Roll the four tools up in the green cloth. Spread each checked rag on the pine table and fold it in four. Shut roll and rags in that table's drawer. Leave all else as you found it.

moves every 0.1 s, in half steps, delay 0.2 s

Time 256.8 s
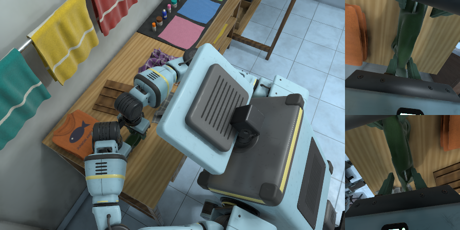C562 R459735351500600500413500550047e515694402 L444736326500600499587499450025e458694253

R502518499 L502518499
R509522496 L508524494
R513526494 L512526492e500508485
R516528491e501508508 L516528491e499506487
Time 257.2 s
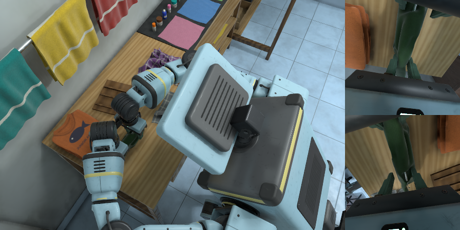C562 R458738351500600500413500550047e514696402 L443740327500600499587500450025e458696252

R516530491e501508508 L517528490
R517530490 L517530490
R517528490 L516530491
R516524491 L516524491
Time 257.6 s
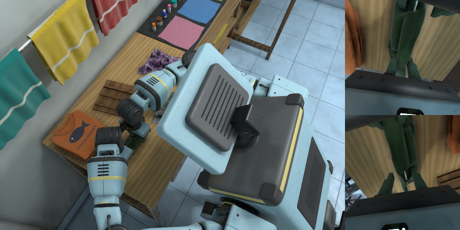C562 R461746349500600500413500550047e515698404 L447748325500600499587500450025e458698249

R514522492 L514520492
R510516493 L510516493
R505510496 L507512497
R502504499
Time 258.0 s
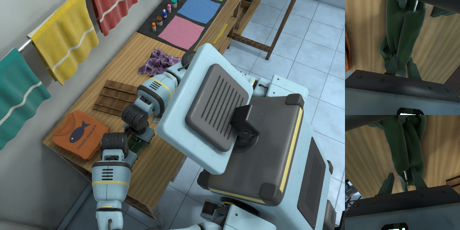C562 R464750348499600500413500550047e515701405 L450752323500600500587500450025e458701247

hold
hold
R500500500
hold
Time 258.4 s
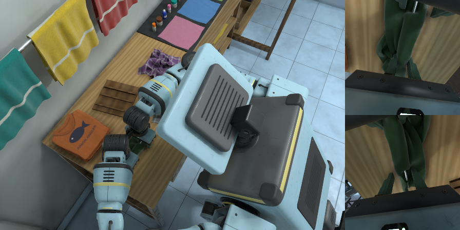C562 R465751347500600500413500550047e515701406 L450753323500600500587500451025e458701247

hold
hold
R500500500500500500503 L500502500500500500510
R500498500500500500505 L500502500500500500519
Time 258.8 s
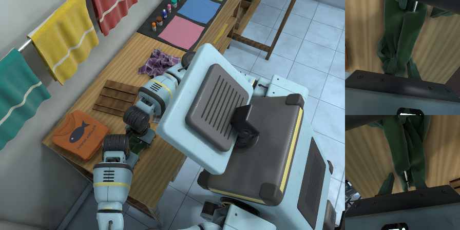C562 R465751347500600500413500550047e515701406 L450753323500600500587500451025e458701247

R500496500 L500500500
R500492500 L500496500
R500482500 L500482500
R500468500 L499468498
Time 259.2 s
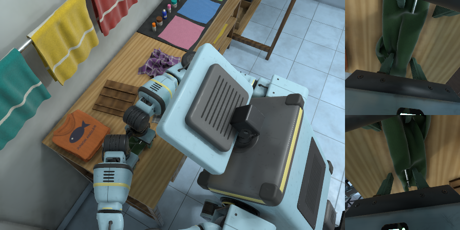C562 R465750347500600500413500550052e515701406 L450753323500600500587500451044e458701246

R501456502 L499454498e503474503
R499452503500500500497 L497448499e503468503
R500458504 L497452499
R498468505 L495466498
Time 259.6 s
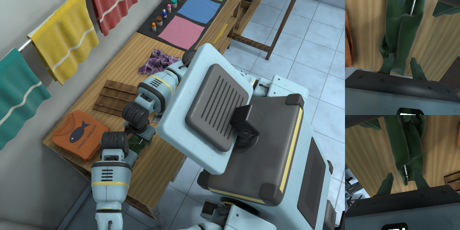C562 R465740348499600500413500550049e515696405 L450742323500600500587500451044e458696247

R490484513 L485484500
R485498520500500500494 L475496502500500500497
R477504528 L465502505
R473504532500500500497e502500504 L459504505
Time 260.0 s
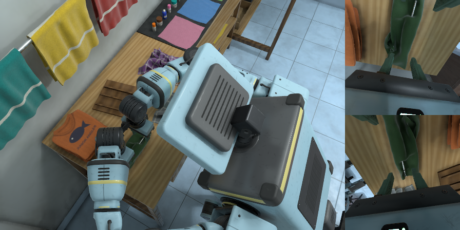C562 R462737351500600500413500550043e516695405 L446739323500600500587500451041e459694248

R475504528e500494500 L460504504
R481502522e500498500 L471504504
R490502511 L486502502
hold
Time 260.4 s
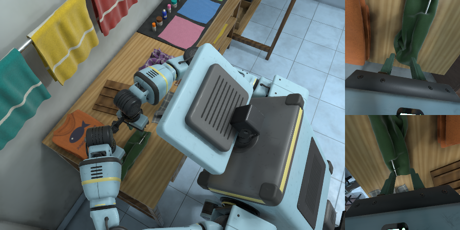C562 R457738357500600500413500549040e516695406 L438740324500600500587500451041e458695250

hold
hold
R497504503497500493497 L496504495495500494497
R494510507492500486500 L490510491492500486500
R491518509491500484497 L484518489491500484497
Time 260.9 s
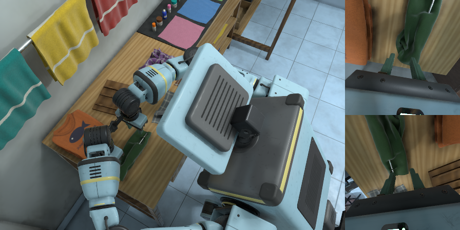C562 R457738357500600500413500549040e516695405 L438740324501600500587499450041e458696251

R489522509491500484500 L481522487491500484500
R491524509491500484497 L484524488491500484497
R492524508492500486500 L487524490492500486500
R495526504496500491497 L493526494494500492497
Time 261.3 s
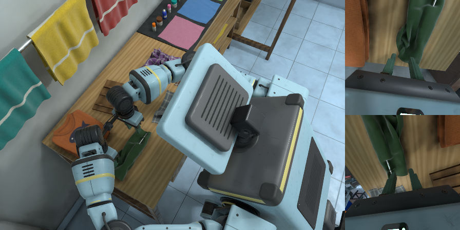C562 R455742359512599492414514549031e513700402 L435744321513599493586485451032e457698255

R498526501 L499526498
R502526499500500500497 L500524500e499506498
R500526500 L500524500e499506498
R498520501 L500520500e499506498
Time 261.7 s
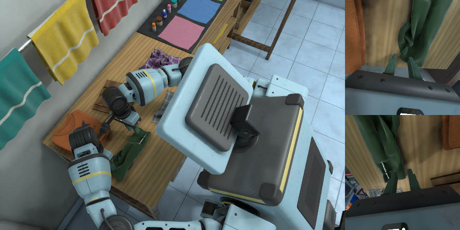C562 R454748359518598490415521548025e512704401 L433749320518598489585479452029e457701257

R499514498500500500497 L500514500500500500497
R502508499 L502508499
R502502499500500500497 L502502499500500500497
R504500498 L504498498
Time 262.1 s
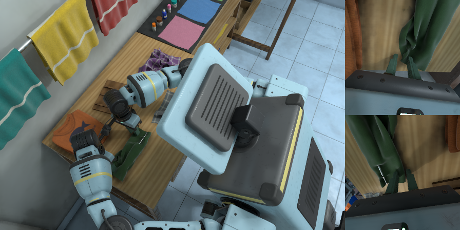C562 R454752359518598489415521549022e512706401 L433753320518598489585479452026e457702257

R505498498500500500497 L505498498500500500497
R505498498 L507498497
R505498498500500500497 L506500495500500500497
R505498498 L505500496
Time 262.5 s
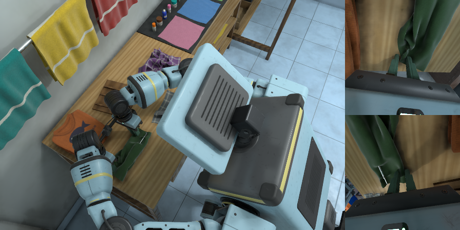C562 R455752359518598490415521548016e513706402 L435753320518598489585479452020e457702256

R505500498500500500497 L505498498500500500497
R505500498 L505498498
R504500498500500500497 L504500498500500500497
hold
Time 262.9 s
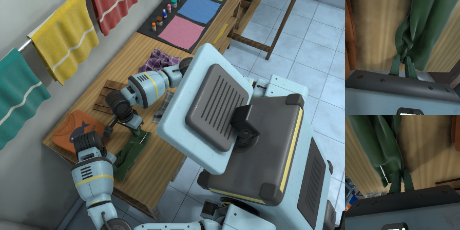C562 R456751358518598490415521549010e513706403 L436753319518598489585479452014e457702254

R499500498500500500497 L500500500500500500497
hold
L500500500500500500497
hold
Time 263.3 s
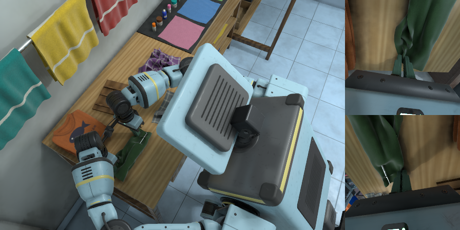C562 R457751358518598490415521549002e513705402 L436753319518598489585479452007e457702254

hold
R500494500502498505507 L500494500504500505500
R502486499505498511500 L502486499507500510500
R504476498508500512500 L503476497508500512500
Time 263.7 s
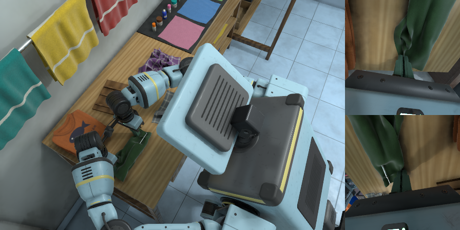C562 R457751358517598490415520549002e513705403 L436753319517598489585480452002e457702253

R505470498508500512500e507472510 L505470496508500512500
R507466497507500510500e509466509 L505468498508500512500
R507468497507500510500 L507468497505498511500
R503476497506500513500 L505474498505500511500
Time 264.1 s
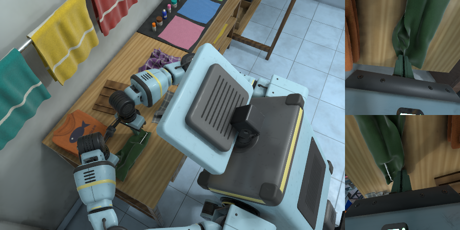C562 R458745358508600496413509549003e515699406 L437746318507600496587492451002e458699248

R502482499505500511500 L501482497507500510500
R500490500505500506500 L500490500505500506500
hold
R500500500500500500500
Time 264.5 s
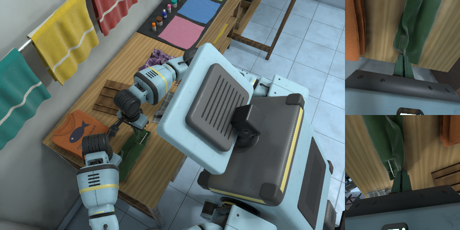C562 R459741357500600499413500549003e516696407 L438742318500600500587499451002e459697245

R501500502
hold
hold
hold
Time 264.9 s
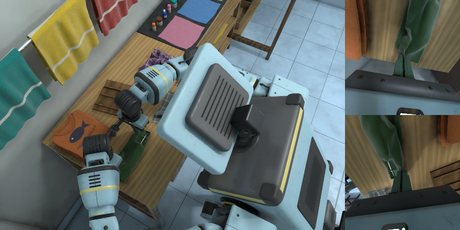C562 R459741357500600500413500549003e516696407 L438742318500600500587500451002e459697245

hold
R498504501500500500512
R498508501500500500523
R498510501 L499500498
R498508501500500500511 L499498498
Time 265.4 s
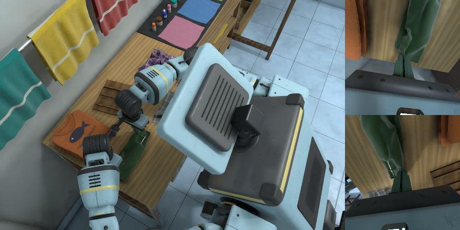C562 R458741357500600500413500549021e516697407 L438742318500600500587500451002e459697245

R499496503 L502496499
R501480502500500500506
R502466504 L502496499
R504460505500500500506 L502496499
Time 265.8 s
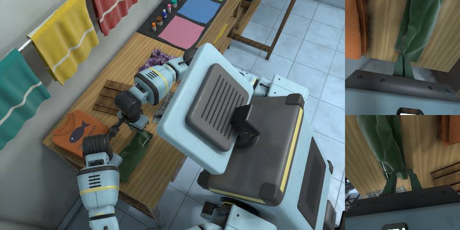C562 R458741358500600500413500549038e516696407 L438741318500600500587500451002e459697244

R502460505 L504494498
R502464504 L505492498
R503474501 L508486494
R504482500 L510484493
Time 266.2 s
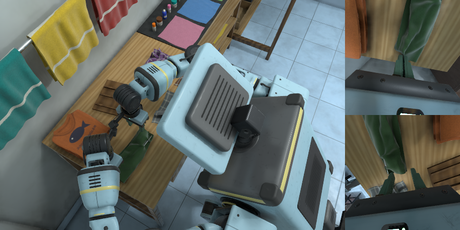C562 R459733359500600500413500549044e517692407 L439740317500600500587500451002e459696244

R506486499 L513480494
R505488498500500500504 L517480495
R507490497 L516480493e506484489
R509490496 L515480493
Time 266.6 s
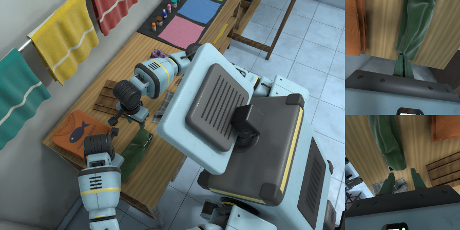C562 R460729359500600500413500549048e517691407 L442736316500600500587500451002e460695242

R510492498 L515480493
R508494499 L513486494
R504496498 L507488497
R504496498500500500503 L505492498
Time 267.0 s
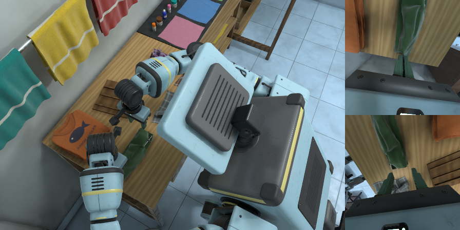C562 R462727358500600500413500549048e518690408 L445732315500600500587500451002e460692241

R502498499
hold
hold
hold
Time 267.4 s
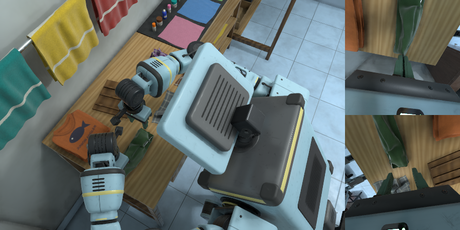C562 R462726358500600500413500549051e518690408 L446731314500600500587500451002e461692240

hold
hold
hold
hold
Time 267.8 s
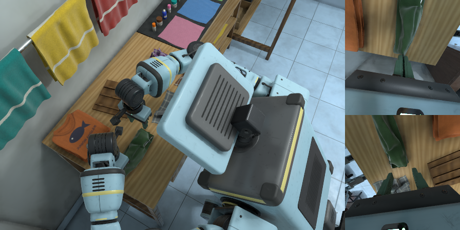C562 R462726358500600500413500549051e518690408 L445731314500600500587500451002e461692240

L507498497
L516498491
L524500485
L531500482
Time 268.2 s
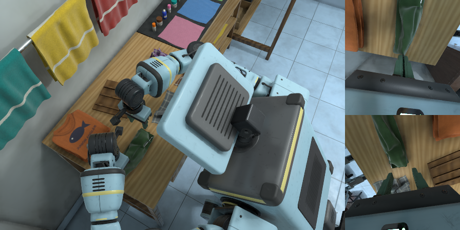C562 R462726358500600500413500549051e518690408 L447731313500600500587500451002e461692239

L534500478
L536502477
L537506479
L535510480
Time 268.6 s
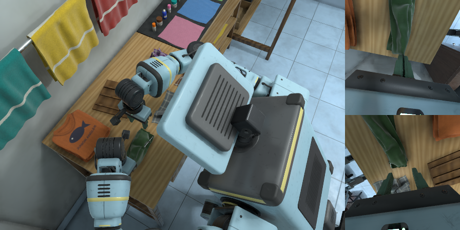C562 R462726358500600500413500549051e518690408 L454731309500600500587500451002e462692234

L536518477
L538524477
L535526480
L529526483
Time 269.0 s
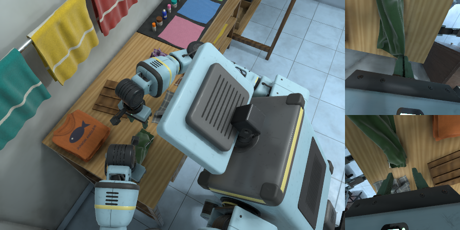C562 R462726358500600500413500549051e518690408 L463735304500600500587500451002e464694229

L522520486
L516514491
hold
L502502499
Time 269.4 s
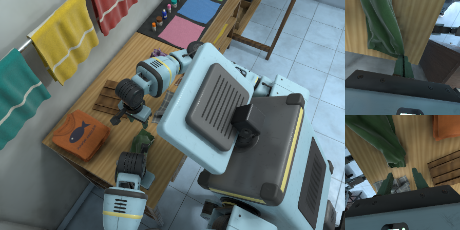C562 R462726358500600500413500549051e518690408 L467739301500600500587500451002e465697225

hold
hold
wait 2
R496506495493510490497
R492514492485518481500
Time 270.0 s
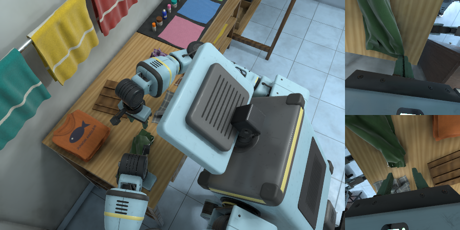C562 R462726358500600500413500549051e518690408 L468739301500600500587500451002e465697225

R484526489481520478497
R475532489481520478500
R472536486481520478497
R472538486482520479500
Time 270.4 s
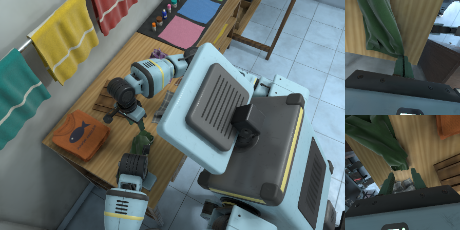C562 R459731356515598486422520560045e514695402 L468739301500600500587500451002e465697225

R479538487482520479497
R487534490485518481500
R493532494490512487497
R497530497
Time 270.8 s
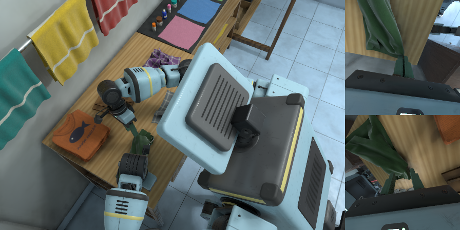C562 R454739353527592470437540566039e511703394 L468739301500600500587500451002e465697225

R499528498500500500497
R500528500
R501526497501500502497
R501524497
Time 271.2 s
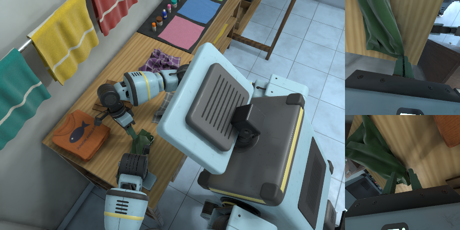C562 R454746353528591468439542567033e510707394 L468739301500600500587500451002e465697225

R500516500500500500497
R500510500
R501506497500500500497
R503502497
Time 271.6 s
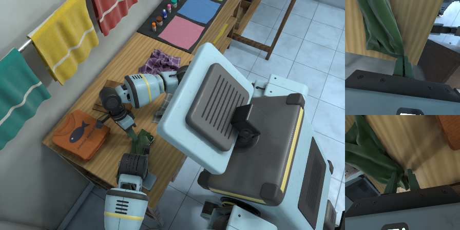C562 R454749352528591468439542567027e511709395 L468739301500600500587500451002e465697225

R503498497500500500497
R505496496
R505496496500500500497
R505498496
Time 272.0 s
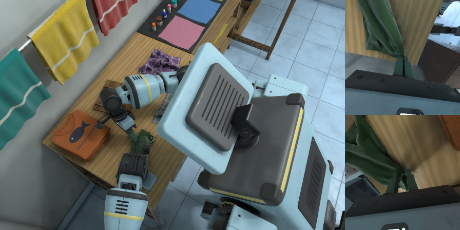C562 R455749351528591468439542567018e511709395 L468739301500600500587500451002e465697225

R504498494500500500497
R503498497
R501498497500500500497
hold
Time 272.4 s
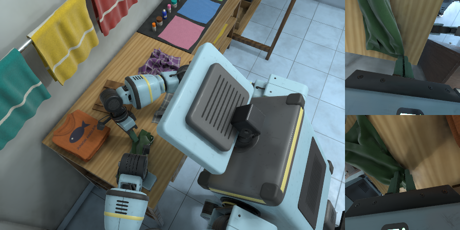C562 R455749351528591468439542567015e511709396 L468739301500600500587500451002e465697225

R502500499500500500497
hold
R502500499500500500497
hold
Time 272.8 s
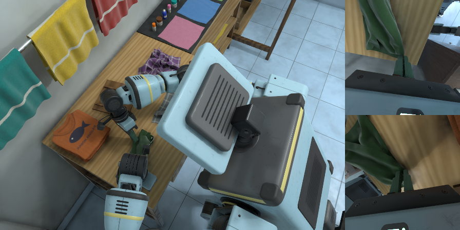C562 R456749350528591468439542567002e511709396 L468739301500600500587500451002e465697225

hold
hold
R500494500505498506500
R504486500512494512500
R508476499515492513500
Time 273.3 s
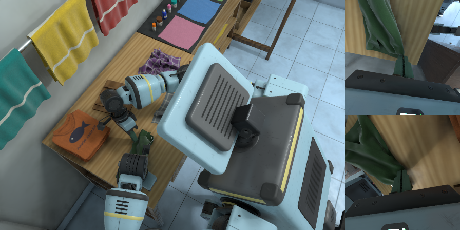C562 R456749350528591469438541567002e511709397 L468739301500600500587500451002e465697225

R512468497515492513500
R513464494513494514500
R511466495513494514500
R508472499515494513500
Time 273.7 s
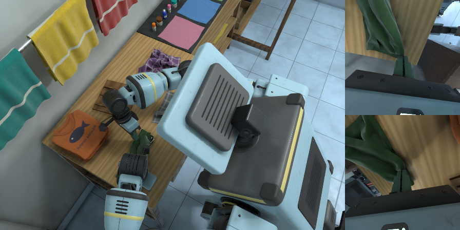C562 R458742349518597481430526567002e512703400 L468739301500600500587500451002e465697225

R506480499514494511500
R502492499508496508500
R500498500
hold
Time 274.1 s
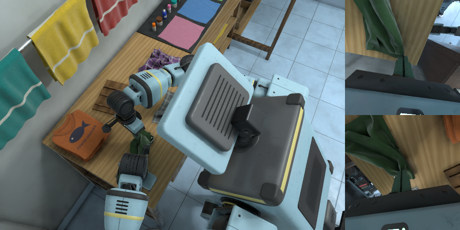C562 R459738349510599490426514566002e513699401 L468739301500600500587500451002e465697225

hold
hold
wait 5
R504494500502496504500
R511484500504494505500 L500498500
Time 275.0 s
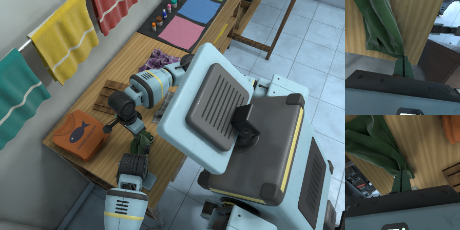C562 R459738349510599491426514566002e513699401 L468739301500600500587500451002e465697225

R518474501505494506500 L498496501
R525466502506494508500 L496494502
R531462501508492508500e513470520 L496494502
R535464500507492506500e519458518 L496494502
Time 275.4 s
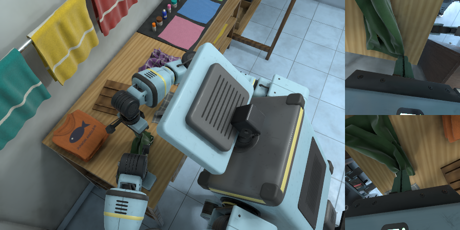C562 R463733349505600495422507563002e515696403 L468739301500600500587500451002e465696225

R537472499505494506500e516464517
R538480496505494506500e514478518 L499496503
R539492494503494503500e509494516
R540502491500494500500e507500515 L500502500
